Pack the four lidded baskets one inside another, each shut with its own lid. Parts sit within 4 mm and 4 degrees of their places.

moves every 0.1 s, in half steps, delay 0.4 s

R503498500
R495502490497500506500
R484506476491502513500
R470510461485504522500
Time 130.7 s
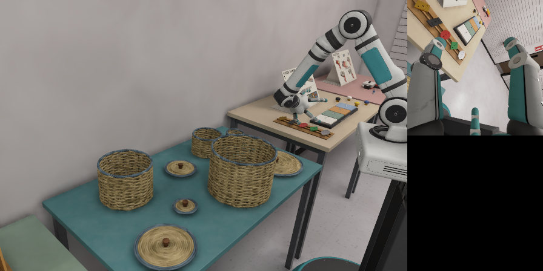C525 R643631641570538560568490427158t500410647i585472647m553573647r447573647l415472647e645522570

R460514449482504527500
R452512444480504530500
R449510444478504532500
R444508442480502533500
R443508441480502533500
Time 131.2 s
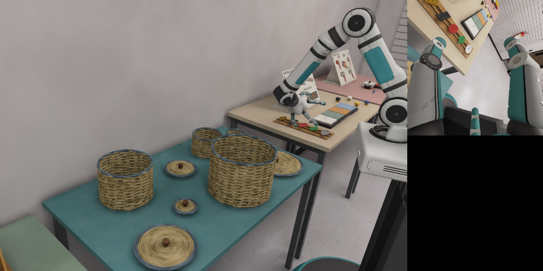C525 R638633634566551555568492427158t500410647i585472647m553573647r447573647l415472647e646520567

R439504440481502532500
R436500440483502533500
R434496438481500535500
R433492440481500535500
R433488440483500536500
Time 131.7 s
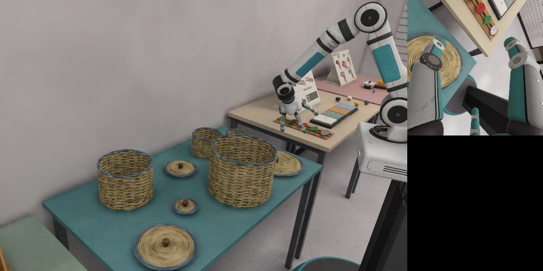C525 R622637618548577542568498426158t500410647i586472647m553573647r447573647l414472647e652514559

R430484440484500534500
R430480440484500534500
R429474439486500536500
R430470440486500536500
R432466441486500536500
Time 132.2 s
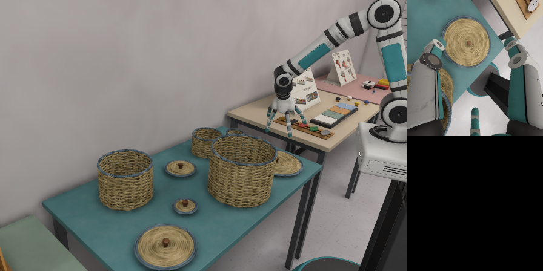C525 R602635600521593529567508426158t500410647i586472647m553573647r447573647l414472647e658510552

R433462443486500536500
R435458444486500536500
R446458452488500533500
R459464465492500526500
R477476478493500516500
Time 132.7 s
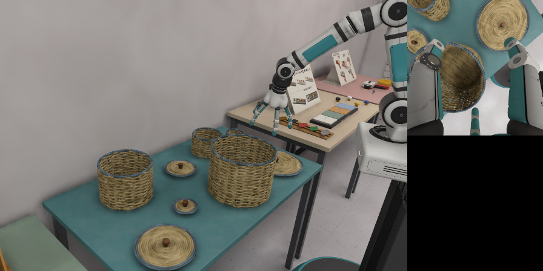C525 R581628583490598517562519424158t500410647i586472647m553573647r447573647l414472647e665507547

R491490492
hold
hold
hold
hold
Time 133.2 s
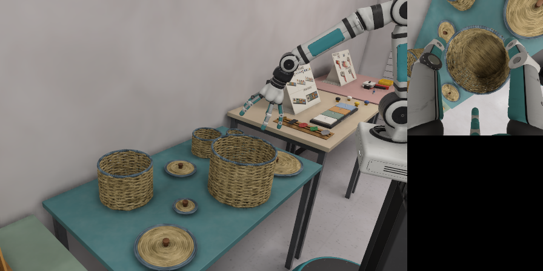C525 R569619573469595509557526422158t500410647i586472647m553573647r447573647l414472647e671505544

hold
R504496501
R506496503
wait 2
R497498500
R477496498501498501500t500504500i496501500m498497500r502497500l504501500
R452496499502498504500t500507500i493502500m496494500r504494500l507502500
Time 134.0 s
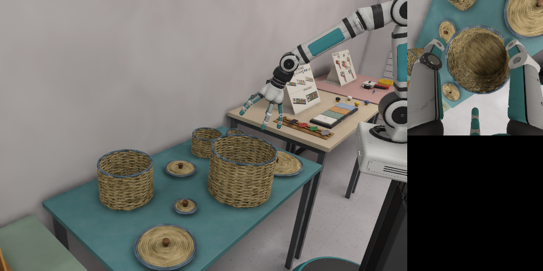C525 R569619573469595509557526422158t500410647i586472647m553573647r447573647l414472647e671505544

R429512499502496504500t500510500i491503500m494492500r506492500l509503500
R416528498502494504500t500504501i496501501m497496501r503496501l504501501
R411540499500494503500t500513503i481506504m488484504r512484504l519506504
R409542497499494501500t500498500i499501500m500499500r500499500l501501500
R411542499499496499500t500499498i500500498m500500498r500500498l500500498
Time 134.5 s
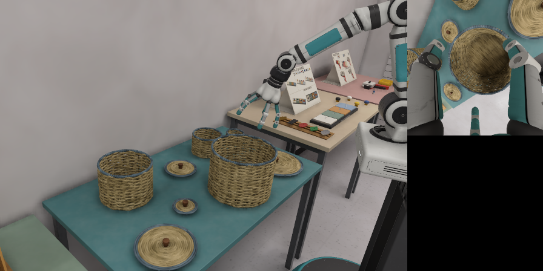C525 R564619573468594509558527423156t500414647i582473647m551570647r449570647l418473647e667506544

R412542497500496497500t500497498i506498497l494498497
R412544497498496493500t500509501i488504501m493490501r507490501l512504501
R411542499498496490500t500501500i501500500m500501500r500501500l499500500
R415538500497496489500t500500499l498499499
R422532498497496486500i507498498
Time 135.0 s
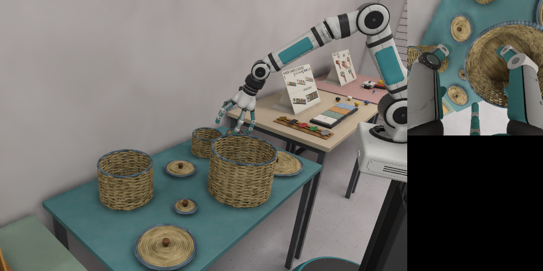C525 R539629572467594508561527426137t500421648i572477648m544561648r456561648l428477648e644516548

R433526498497498486500m502503499r498503499
R445520498497498486500t500499500
R466510501
R490502502499500499500
hold
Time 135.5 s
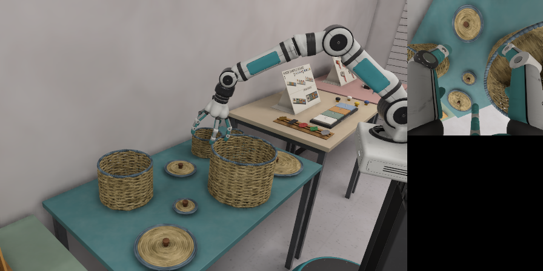C525 R515641571478597504567518428137t500423647i573476647m545562647r455562647l427476647e621537551

R504496501
hold
B502502500
B508506500
B516512500
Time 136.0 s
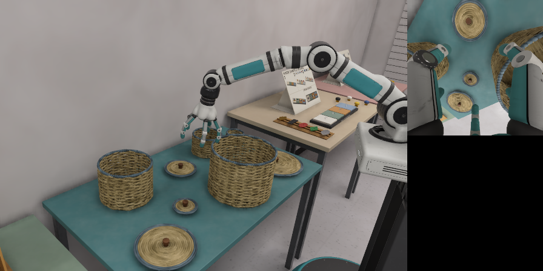C525 R507644570485599503568512428140t500422647i574476646m546563647r454563647l426476646e612550552

B523517500
B529522500
B535526500
B539530500
B543533501
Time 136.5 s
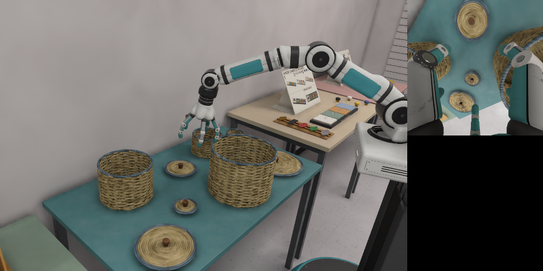C525 R503644569484599503568513428140t500422647i574476646m546563647r454563647l426476646e608550551

B545535501
B547535500
B547535500
B545534500
B543533500
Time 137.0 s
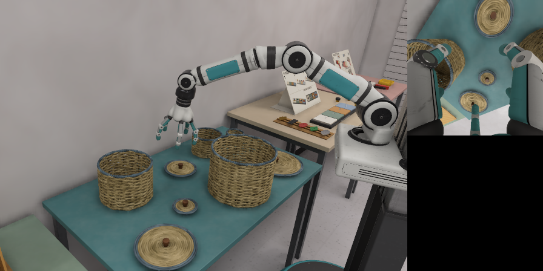C525 R480644561485599503568513428140t500422647i574476646m546563647r454563647l426476646e585550543

B540530501
B535527501
B529522500
B523518500
B516512500
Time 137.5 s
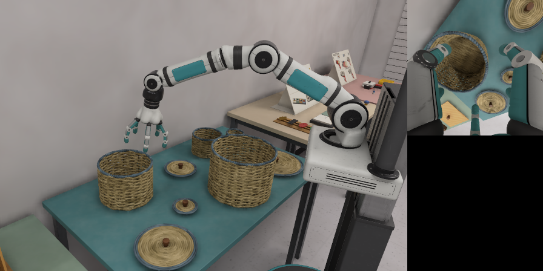C525 R450644552485599503568513428140t500422647i574476646m546563647r454563647l426476646e555550534

B509507500
hold
hold
hold
hold
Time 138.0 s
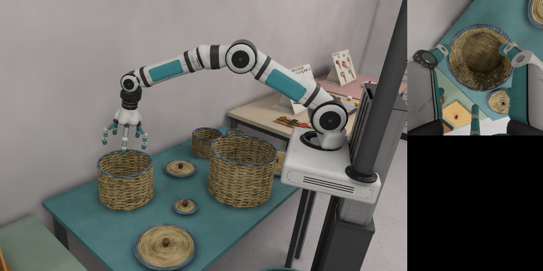C525 R432644546485599503569513428140t500422647i574476646m546563647r454563647l426476646e538549528

R500500500
hold
hold
R504522504500500494500i501500500m501501500r499501500l499500500
R504546504497500489500t500496500i504499500m503503500r497503500l496499500
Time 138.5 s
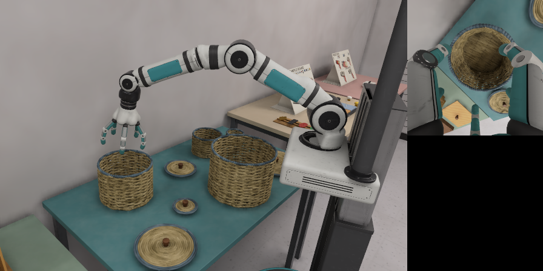C525 R431644546485599503569513428140t500422647i574476646m546563647r454563647l426476646e537550528

R503560506497500486500t500493500i507497500m505506500r495506500l492498500
R503558506497500486500t500493500
R504560504498502487500
R504560504498502490500
R503560503500500494500
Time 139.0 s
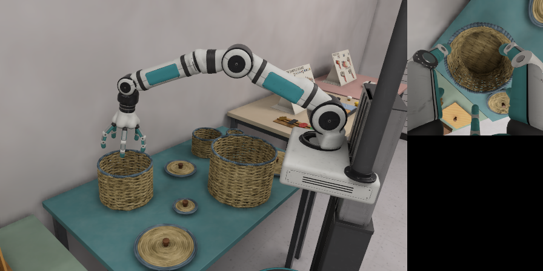C525 R431649546489599502569509428142t500421647i575476646m547564647r453564647l425475646e534555528

R503556503
R504544501
R504532501
R503516500
hold
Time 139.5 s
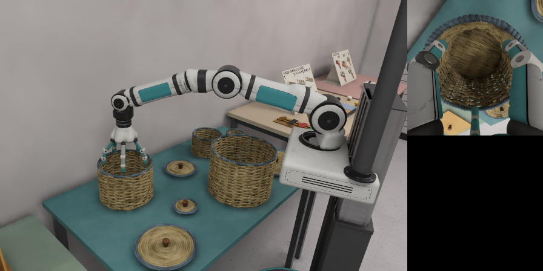C525 R432666547500600500569500428156t500414647i582473646m551569647r449569647l418474646e528574530

hold
hold
hold
hold
Rt500492497i508498497m506508496r494508496l492497497
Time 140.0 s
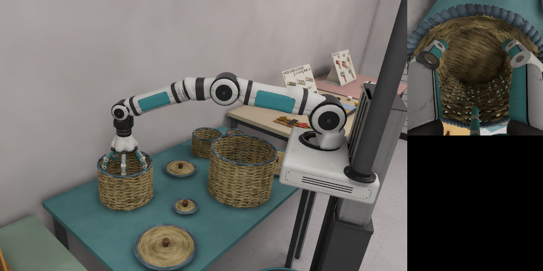C525 R432674547500600500569500428156t500414647i581473646m551569647r449569647l418474646e527579530

hold
Rt500492498i507498498
Rt500496499i505499499m503505498r497505498l495498498
Rt500497500i504499499l496499499
Rt500495498i505499498
R504498501499500499500t500493496i507498496m503505497r496506497l495498498
Rt500491494i509497495m505507496r495508495l492498496
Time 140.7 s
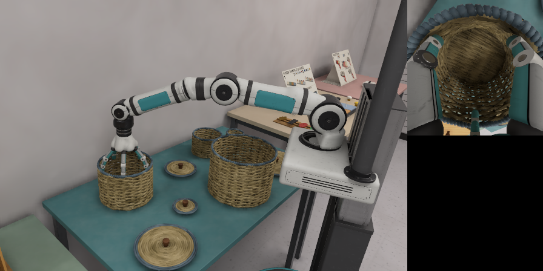C525 R432674547500600500569501428158t500406644i589471644m556576644r445576644l411471644e527579530

Rt500489494i510497495m506508495r494510494l490497495
Rt500489494i511497494m507510494r493511493l487496493
Ri512497493m507511493r494512493
hold
R504492501
R506468503
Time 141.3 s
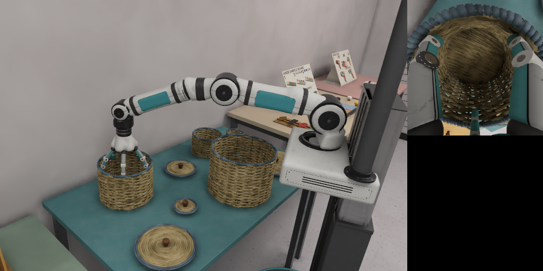C525 R432674547500600500569500428158t500405644i590470644m556576644r445576645l410471645e527579530

R509436503
R520408502
R534396505500502500500
R550396508500504500500
R561404511500504500500
R571412512500504500500
R577418515499504499500
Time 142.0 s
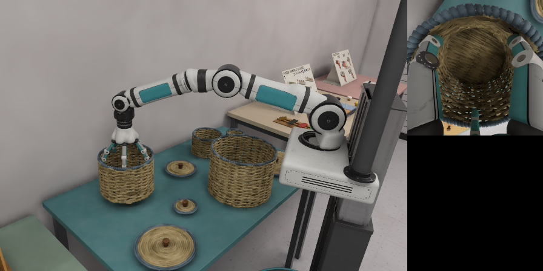C525 R433663547500600500569500428158t500406644i590470644m556576644r445576645l410471645e529569530

R584426516499506499500
R588432517499506499500
R594436517500506497500
R595440518501508499500
R597446517500508500500
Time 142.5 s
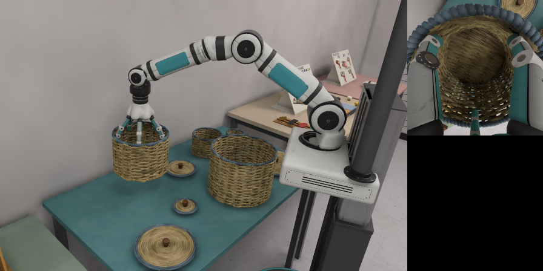C525 R450638550499600500566500425158t500406644i590470644m556576644r445576645l410471645e544539530

R601450518499508499500
R602454520500510497500
R602458520500510497500
R602464520499512499500
R605468520500512500500
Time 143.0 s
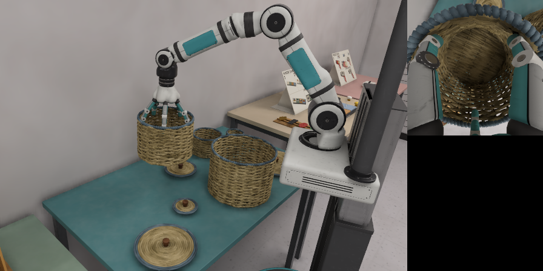C525 R475622554499600500561501421158t500406644i590470644m556576644r445576645l410471645e565518528

R607472521501514499500
R610476521500516497500
R610482521499516499500
R608488520499518499500
R608496520500520497500
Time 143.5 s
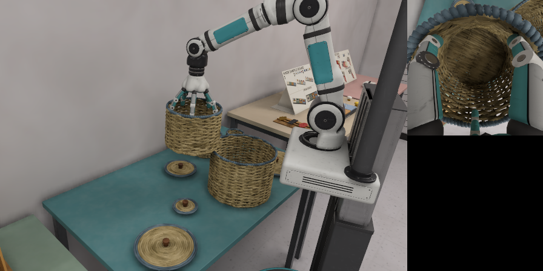C525 R502612559499600500552500415158t500406644i590470644m556576644r445576645l410471645e589507524

R610502521501522499500
R607510521501524499500
R601518518500524497500
R581522516500522497500
R558520514501516499500
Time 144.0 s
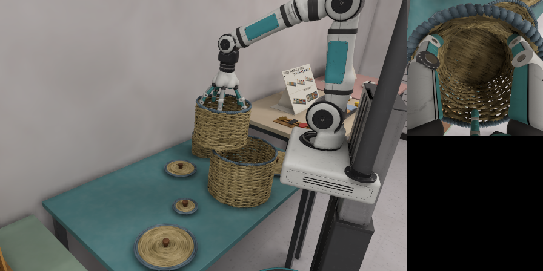C525 R532609565499600500538500407158t500406644i590470644m556576644r445576645l410471645e610503516

R531512508501508499500
hold
hold
hold
hold
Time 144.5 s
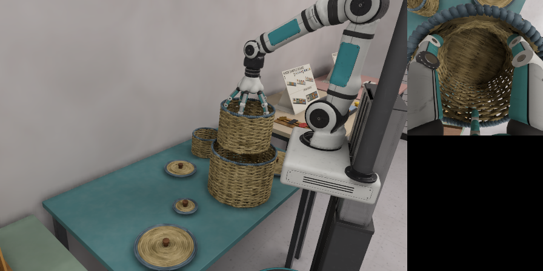C525 R555614569499600500518500402158t500406644i590470644m556576644r445576645l410471645e621503507

hold
R500498503
hold
hold
hold
R500524500
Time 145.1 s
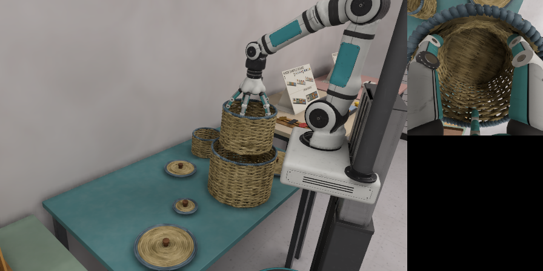C525 R557614569500600500517500402158t500406644i590470644m556576644r445576645l410471645e621503507

R500552500
R500576500
R499588501
R501596501
R503596500
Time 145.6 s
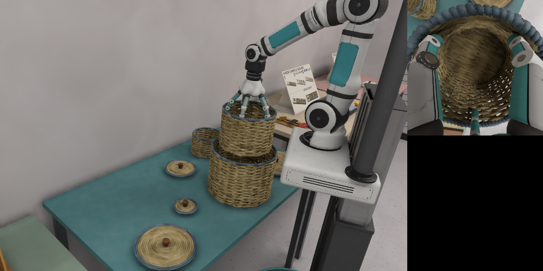C525 R556618569500600500517500402158t500406644i590470644m556576644r445576645l410471645e620503508

R503596500
R503596500
R503594500
R501588499
R500572500
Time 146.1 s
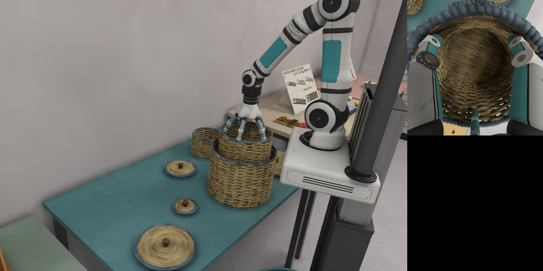C525 R556644569500600500517500402158t500406644i590470644m556576644r445576645l410471645e606503522

R503552500
R503532500
R503516500
R503504500
R503500500
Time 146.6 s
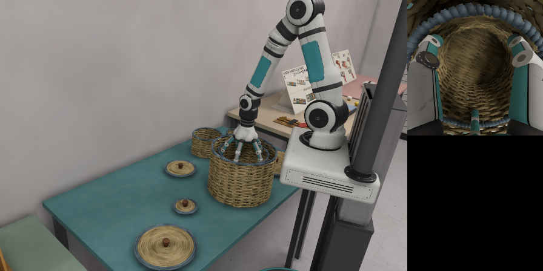C525 R556667570500600500517500402158t500406644i590470644m556576644r445576645l410471645e587511540

hold
hold
R501496499t500508503i491503503m495493502r505494502l507502502
Rt500511503i487504503m493491502r507491502l511504502
Rt500515503i484505503m491488502r509488502l514505502
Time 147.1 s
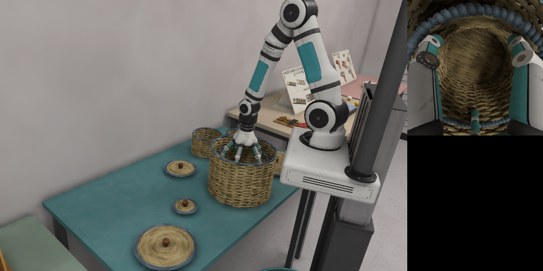C525 R556671570500600500517500402158t500406644i590470644m556576644r445576645l410471645e583514544

Rt500512501i486505501m492489501r508489501l513504501
Rt500508500i488504500m493490500r507490500l511503500
Rt500505500i489504500m493491500r506491500l510503500
Rt500504500i489504500m493491500r506491500l510503500
Rt500504500i489504500m493491500r507491500l511504500
Rt500506500i489504500m493491500r507490500l510504500
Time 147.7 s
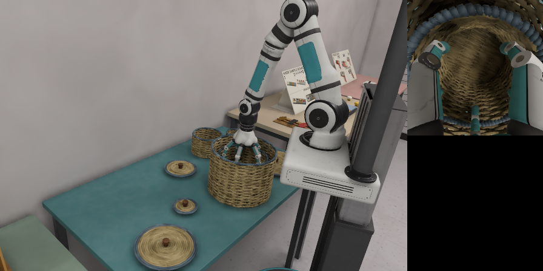C525 R556671569500600500517500402144t500420647i575475647m547565646r453565647l424475647e583513544

Rt500508500i489503500m493490500r507490500l510504500
Rt500510500i489503500m493490500r507490500l511503500
Rt500510500i489504500m493490500r507490500l511503500
Rt500510500i489504500m493490500r507490500l511503500
Rt500510500i489504500m493490500r507490500l511504500
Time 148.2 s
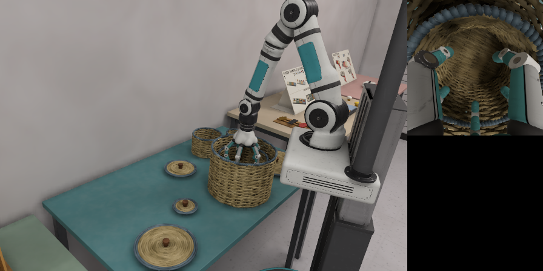C525 R556671569500600500517500402116t500428647i559481646m537551646r463551647l439480647e583513544

R503488500t500509500i489503500m493491500r507490500l511504500
R503470500t500510500i489503500m493491500r507490500l512504500
R501446499t500510500i489503500m493491500r507490500l512504500
R500422500t500511500i489504500m493491500r507490500l512504500
R493410513502500504500t500511500i489504500m493490500r507490500l512504500
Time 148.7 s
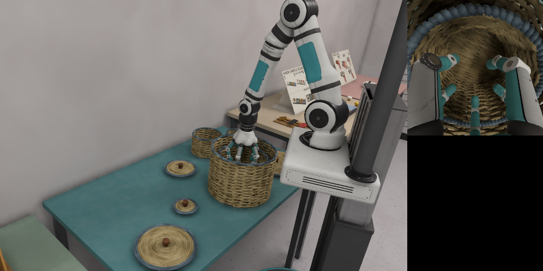C525 R556671569500600500517500402083t500443647i543486647m527537646r473537647l455485647e583513544

R481414532507502510500t500512500i488504500m493490500r507490500l512504500
R466426550513504512500t500512500i490503500m494491500r504495500l511504500
R455442565516504515500t500511500i495502500m497496500r504495500l506502500
R450456574517504516500t500511500i496501500m497496500l505501499
R447466579517504516500t500511500
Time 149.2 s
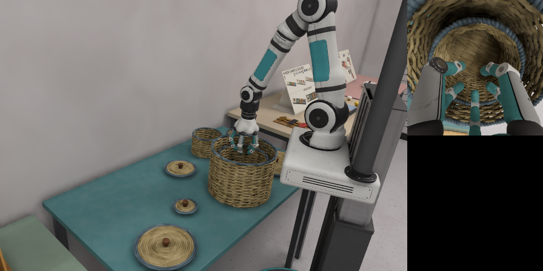C525 R555655570499600501517502402050t500459647i527491647m517524647r483523647l471491647e596506532

R446478581516504515500t500505498i492502497m496494497r505494497l508502497
R444488582513504512500t500512493i482506489m489484489r512484489l519506489
R442496582510504510500t500503500i501500500m501500500r500500499l499500500
R442504582506504505500t500504499i497501498m498497498r502497498l503501498
R444514582t500502500i498502499m497497498r502497498l502502499
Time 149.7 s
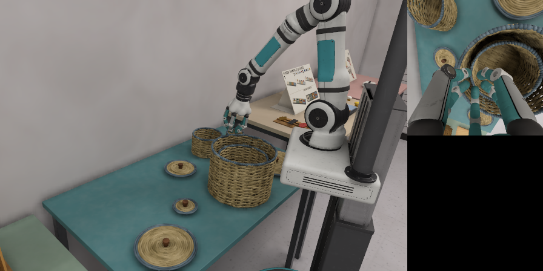C525 R543640588485598516512518402025t500476647i518494647m511516647r489515647l482494647e601505528

R446524581499502499500t500499502i506499503m502504503r497504503l494499503
R447536579496502496500t500498502m503505503
R448544575494502495500l493499503
R451552569494502495500i503499501
R457560563493502493500r499501500
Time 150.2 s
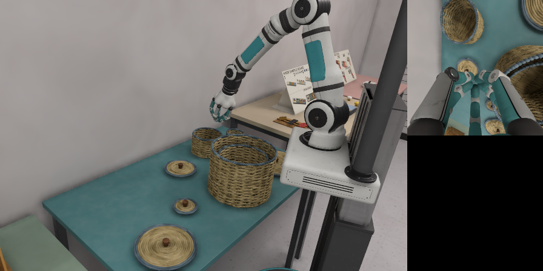C525 R526640611479595523508525404010t500484644i510496643m507509643r493509643l490496643e589511541

R462568558491502495500
R465574552493502496500
R473568540496500496500
R481556529497500497500
R491534516499500499500
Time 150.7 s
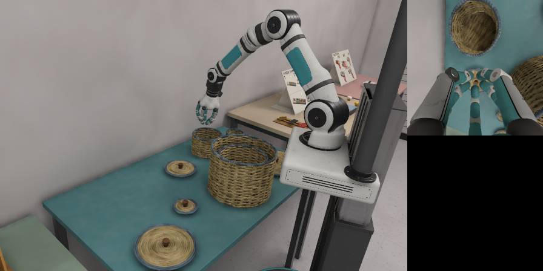C525 R512653631486598517507518402019t500482646i517494647m510514646r490514647l483495647e573528561

R497512506
R500500500
hold
hold
hold
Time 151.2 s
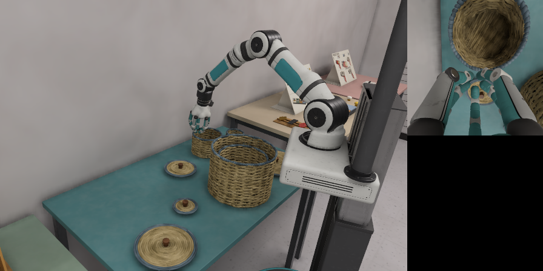C525 R505670641490599511508512401019t500482646i517494647m510514646r489514646l483495647e564546572

hold
R500496497
hold
hold
hold
B498497500
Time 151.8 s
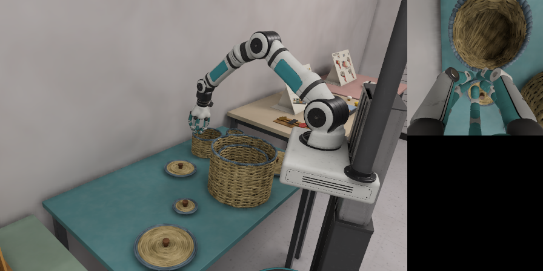C525 R505670641490599512508513401019t500482646i517494647m510514646r489514646l483495647e564546572

B494487500
B488474500
R507498504 B484466500
B483464500
B485468500
B490478500
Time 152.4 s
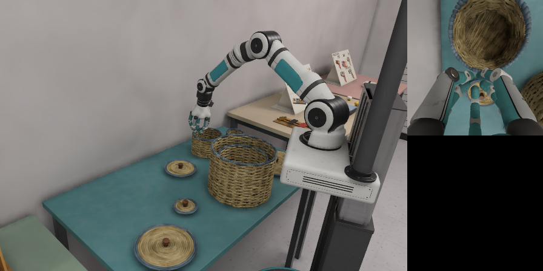C525 R506670642490599512508513401019t500482646i517494647m510514646r489514646l483495647e566546574

B496491499
hold
hold
hold
hold
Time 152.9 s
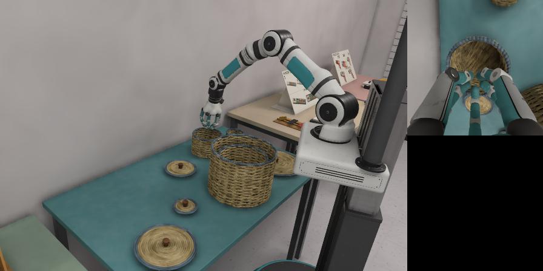C525 R520670656489599512507512401019t500482646i517494647m510514646r489514646l483495647e579546587

hold
hold
hold
R496516502490500490500
R493534504480500484500
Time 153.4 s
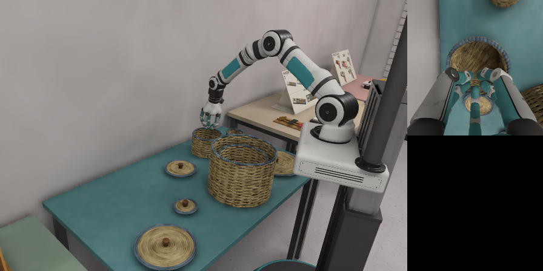C525 R520670656490599512507513401019t500482646i517494647m510514646r489514646l483495647e579546587

R494552503481500485500
R497558500491500492500
R500552497497500497500
R501540499
R503534500
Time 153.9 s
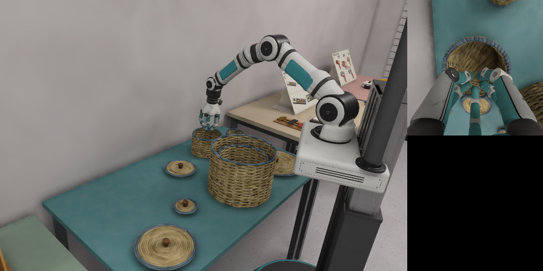C525 R519674656496600504508505400019t500482646i517494647m510514646r489514646l483495647e577553590

R501532499
R501530499
R501530499
R501516499
R501504499
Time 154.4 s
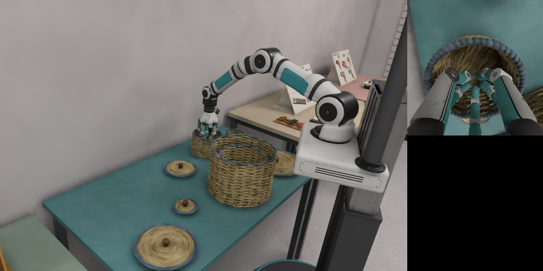C525 R519687657500600500508500400019t500482646i517494647m510514646r489514646l483495647e573566594

hold
hold
Rt500492499i506498500m504505500r497505500l494498500
hold
Rt500491499r497505500
Rt500487500i506498499m503505499r496505499l495498499
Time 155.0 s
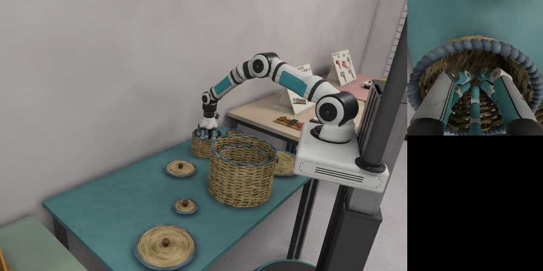C525 R519694657500600500508500400019t500482646i517494647m510514646r489514646l483495647e573570595

Rt500487501i506498499m503505499r496505499l495498499
Ri506498499m504505499r496505499l494498499
Rt500495501i508498501m505506501r495506501l493498501
Rt500497501i509497501m505507501r495507501l492497501
Ri508497501m506508501r494508501l491497501
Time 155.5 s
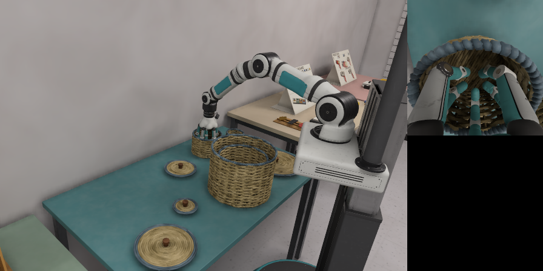C525 R519694657500600500508500400038t500469645i524492646m514520646r486520646l476493646e573570595

Rm505507501r495508501
Rt500498500m506507501r495508501
Rt500496499i503499500m507507501r494508501l496498500
R503492497t500494499i505499500l493497500
R503468497t500492500i507499501m508506501r493507501l491496501
